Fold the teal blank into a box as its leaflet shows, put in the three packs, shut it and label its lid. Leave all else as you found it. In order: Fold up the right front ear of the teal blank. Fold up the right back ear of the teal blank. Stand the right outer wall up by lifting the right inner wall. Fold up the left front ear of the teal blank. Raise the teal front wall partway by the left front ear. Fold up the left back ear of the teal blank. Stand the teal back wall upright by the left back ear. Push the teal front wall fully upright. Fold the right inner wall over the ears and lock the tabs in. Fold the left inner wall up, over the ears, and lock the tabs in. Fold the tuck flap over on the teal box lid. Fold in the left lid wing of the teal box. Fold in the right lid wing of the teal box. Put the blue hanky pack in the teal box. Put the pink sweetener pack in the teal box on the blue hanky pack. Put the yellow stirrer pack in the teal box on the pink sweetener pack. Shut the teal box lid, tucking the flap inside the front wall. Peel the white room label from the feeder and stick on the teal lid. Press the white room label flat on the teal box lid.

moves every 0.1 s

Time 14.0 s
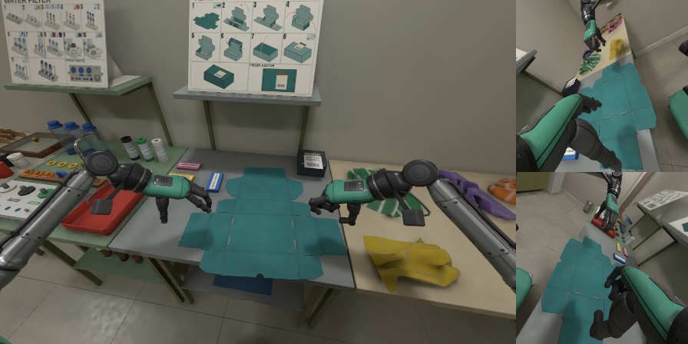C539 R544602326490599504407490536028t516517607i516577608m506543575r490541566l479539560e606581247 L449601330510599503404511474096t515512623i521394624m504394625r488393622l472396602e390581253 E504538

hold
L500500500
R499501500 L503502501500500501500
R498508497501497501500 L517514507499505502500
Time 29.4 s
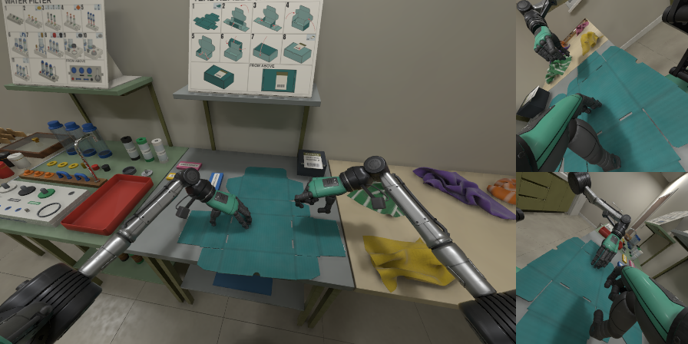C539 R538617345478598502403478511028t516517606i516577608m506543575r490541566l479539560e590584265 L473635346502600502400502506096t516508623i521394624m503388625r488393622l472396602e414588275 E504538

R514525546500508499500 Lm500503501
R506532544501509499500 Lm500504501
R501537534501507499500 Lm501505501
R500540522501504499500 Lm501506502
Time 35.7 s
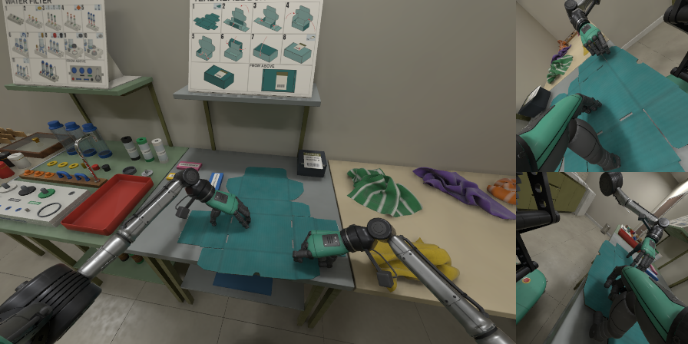C539 R535638313480598502402480509031t516515607i516577608m506543575r490541566l479539560e598592237 L473635346503600502400503505096t516507623i521394624m504394626r488393622l472396602e414588275 E504538

R495495500 Lt500499500
R495490501t500502499
R494488502 Lt500499500
R492486502t500503499 Lm501499500
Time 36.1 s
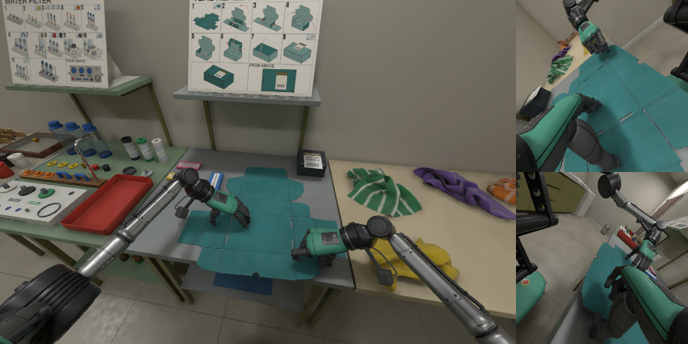C539 R533635313479598502403479509032t517514607i516577608m506543575r490541566l479539560e598592237 L473635346503600502400503505096t515508623i521394624m505395626r488393622l472396602e414588275 E504538

R489485502t499504499 Lm500499500
R485484502
R480485502t498504498 Lm500498501
R476487503t497504498 Lt501499501
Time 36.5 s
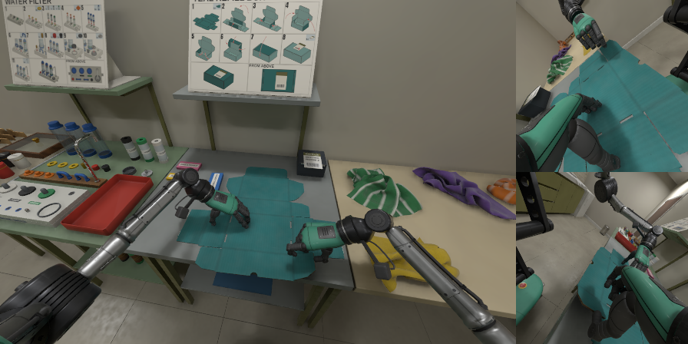C539 R529628313479598502403479509030t518515607i516577608m506543575r490541566l479539560e597592239 L473635346503600502400503505096t515508623i521394624m504396625r488393622l472396602e414588275 E504538

R472490504t496504498 Lm501496501
R469496505 Lm502495500
R468504504t497502499 Lt502500500m502494500
R472506504500500500500t499500500 Lm502494500
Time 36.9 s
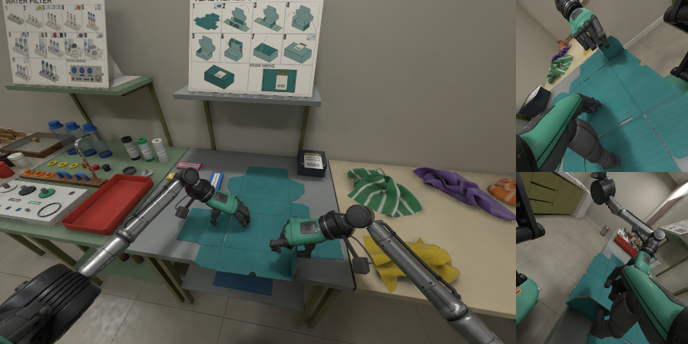C539 R517626314479598502403479509026t515519606i516577608m506543575r490541566l479539560e592594244 L473635346502600502400502505096t516507624i521394624m504396625r488393622l472396602e414588275 E504538

R475511503 Lm502494500
R479517503 Lm502494500
R483520503t501499501
R488521502t501498501 Lm502494500
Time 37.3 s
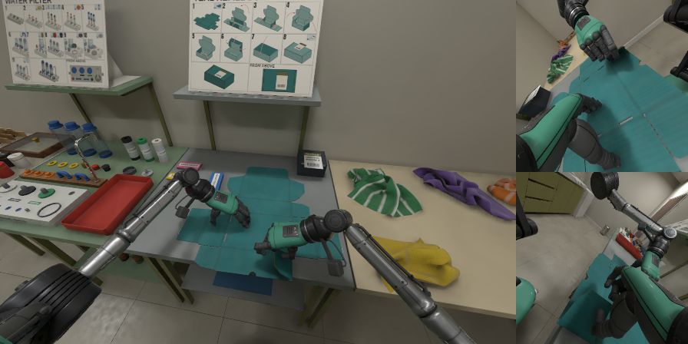C539 R508632315479598502403479509026t514519606i516577608m506543575r490541566l479539560e586597246 L473635346502600502400502505096t516507623i521394624m504394625r488393622l472396602e414588275 E504538

R493520501 Lt501500500m501495500
R497513501t501498501
R500502501t502498500
R504483500 Lm500499501
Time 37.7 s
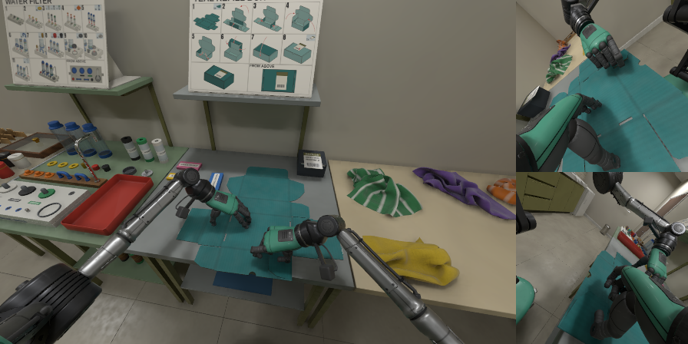C539 R506637315480598503402480509028t515518606i516577608m506543575r490541566l479539560e584598247 L473635346502600502400502506096t515508623i521394624m505390625r488393622l472396602e414588276 E504538

R508461500 Lm500500501
R514449503 Lm500501501
R520453508
R529471522t499500500 Lm500502501
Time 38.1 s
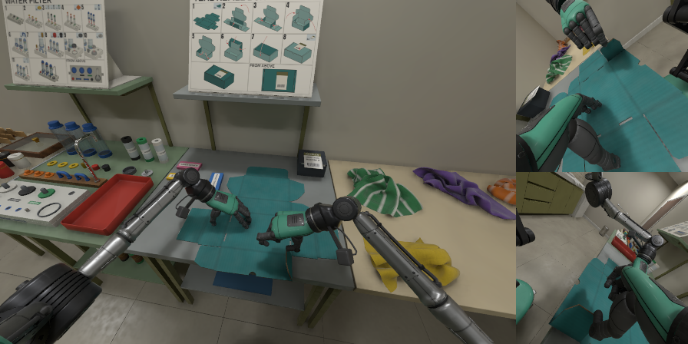C539 R511618317479598503403479509029t517516607i516577608m506543575r490541566l479539560e590594249 L473635346502600502400502506096t515508623i521394624m505390625r488393622l472396602e414588275 E504538

R536489534499501500500 Lm500502501
R539498540499502501500 Lm500503501
R539500541500502500500 Lt502499500m499503502
R539501541500502500500 Lm499504502
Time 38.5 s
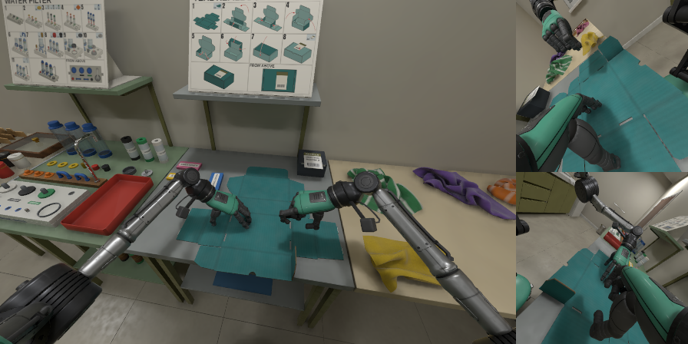C539 R527616332479598502403479511029t516517607i516577608m506543575r490541566l479539560e592589257 L473635346502600501400502506096t515508623i521394624m505391625r488393622l472396602e414588275 E504538

R537503541500503500500
R529511544501505500500 Lm499505502
R520520546500506499500
R511528545500508499500 Lm499506502
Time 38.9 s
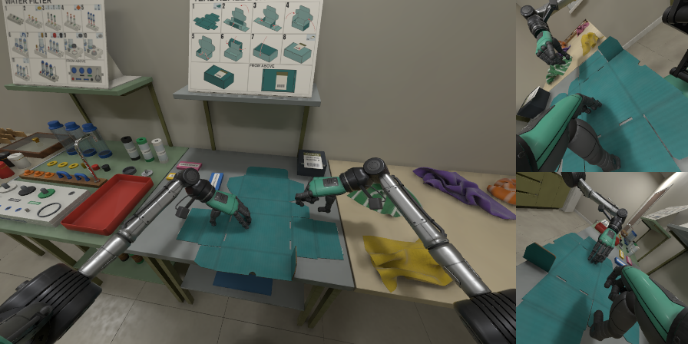C539 R540620350479598503404478517029t516517607i516577608m506543575r490541566l479539560e588584268 L473635346503600501400502506096t515509623i521394624m504391625r488393622l472396602e414588275 E504538

R505534542501509499500 Lt503499501
R502539530501506499500 Lm499506502
R500538517501503499500 Lm499507502
R500528507 Lm499507501
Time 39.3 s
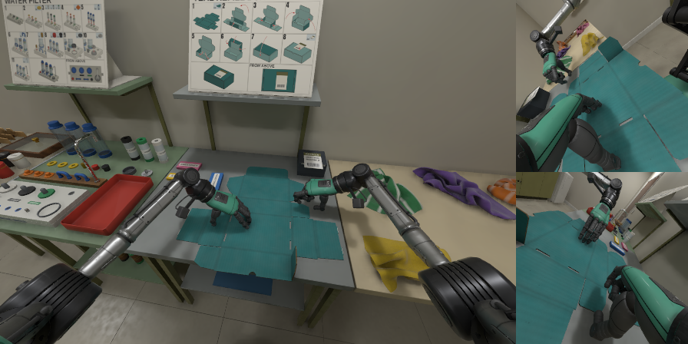C539 R542636363479598505406479525029t516517607i516577608m506543575r490541566l479539560e578582277 L474635346503600501400502506096t516509623i521394624m504392625r488393622l472396602e414588275 E504538

R500516503
R500507501 Lm499507501
hold
Lm500508502
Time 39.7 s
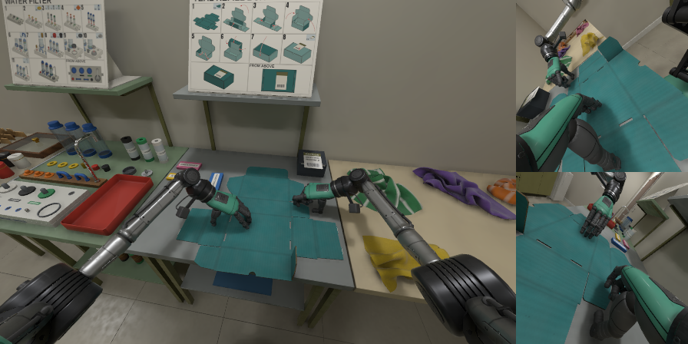C539 R542639363480598506405479525029t515517607i516577608m506543575r490541566l479539560e577582277 L474635346502600501400502506096t515509623i521394624m504392625r487393622l472396602e414588275 E504538

Rt501500500
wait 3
Lm500509503
hold
Lt502498500
hold
Rt501500500 Lm500510502
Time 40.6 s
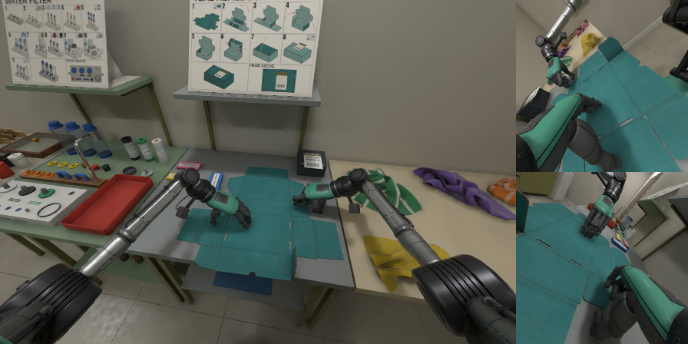C539 R542639363480598506405479525028t516517606i516577608m506543575r490541566l479539560e577582277 L474635346503600501400503506096t516509623i521394624m504392625r488393622l472396602e414588275 E504538

hold
R499503501 Lt502498500
R499504501
R499505500 Lm500511502
R499506500t501499501 Lt502499501
hold
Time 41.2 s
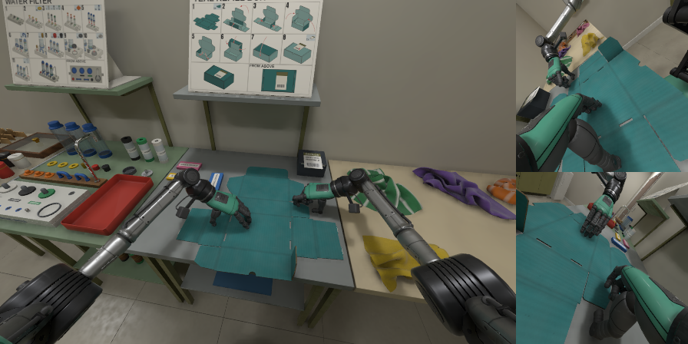C539 R542639364480598506405479525028t516518606i516577608m506543575r490541566l479539560e577582278 L474635346503600502400503506096t516509622i521394624m504393625r488393622l472396602e414588276 E504538

hold
hold
Lm500511502
hold
Rt500498501
hold
Lm501511502
Rt499498500
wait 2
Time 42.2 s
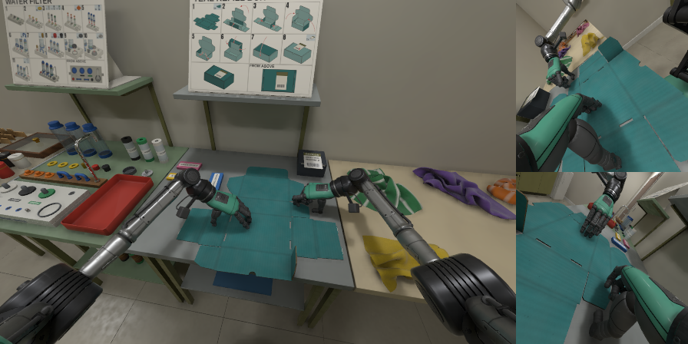C539 R542639364481598506405480525029t516517607i516577608m506543575r490541566l479539560e577581278 L474635346503600502400503506096t517509623i521394624m504393625r488393622l472396602e414588276 E504538

R495505497499502501500
R490503495499504501500
R488503496t501499500
R490502498
